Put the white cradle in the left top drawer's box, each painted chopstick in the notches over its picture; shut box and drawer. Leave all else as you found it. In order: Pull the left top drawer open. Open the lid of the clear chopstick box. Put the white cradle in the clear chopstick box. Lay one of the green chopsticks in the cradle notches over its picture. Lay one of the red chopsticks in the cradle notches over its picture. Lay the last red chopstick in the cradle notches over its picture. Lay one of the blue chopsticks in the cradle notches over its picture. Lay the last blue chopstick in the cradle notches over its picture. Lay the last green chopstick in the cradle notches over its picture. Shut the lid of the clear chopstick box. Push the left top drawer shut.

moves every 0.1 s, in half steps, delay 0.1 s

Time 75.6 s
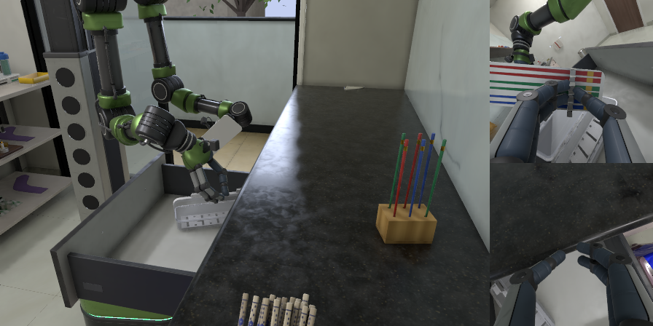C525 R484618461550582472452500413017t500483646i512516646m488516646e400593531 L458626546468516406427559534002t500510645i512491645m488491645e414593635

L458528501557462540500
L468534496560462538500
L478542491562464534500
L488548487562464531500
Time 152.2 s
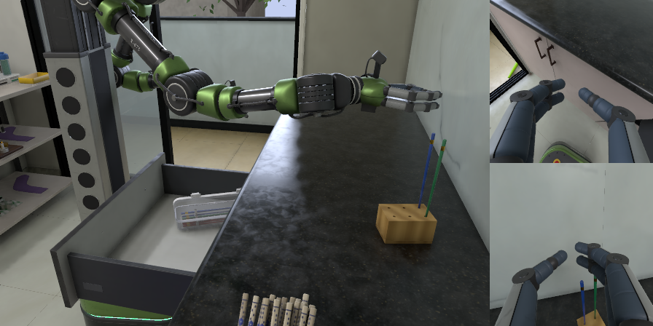C525 R594550438594505467466503406012t500485646i512514647m488514647e464559486 L496619630571564527536500407020t500520645i512482647m488482647e364580643

R473482433
R481490457
hold
R495498496
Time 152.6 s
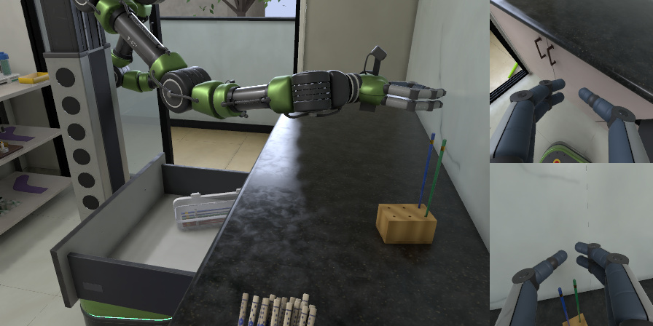C525 R591548428594505467466504406012t500485646i512514647m488514647e463556481 L496619629571564528536500407020t500520645i512482647m488482647e364580643

hold
hold
hold
R505512514499500498500t500497500i500503500m500502500
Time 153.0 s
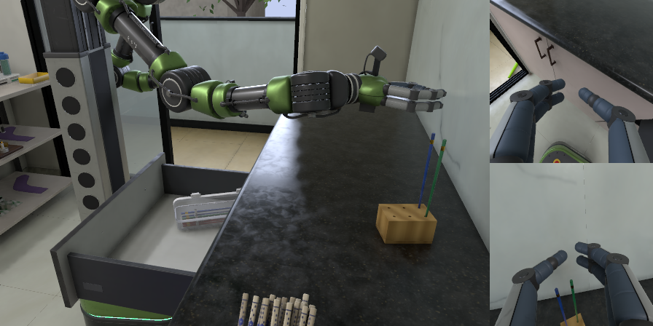C525 R590548428594505467466504406012t500485646i512514647m488514647e463556481 L496619630571564528536500407020t500520645i512482647m488482647e364580643

R512530526498500497500
R521554542496500495500
R525568548495500494500
R524574547495500494500
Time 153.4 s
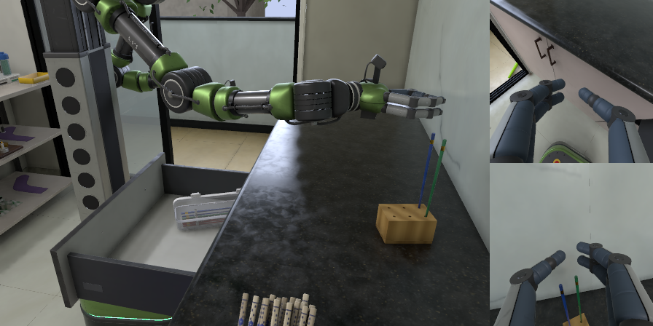C525 R593555432594502467467503406017t500482646i512517647m488516647e464557484 L496619630571564528536500407020t500520645i512482647m488482647e364580643

R520574537495500494500
R512570523
R505568511
R501562504
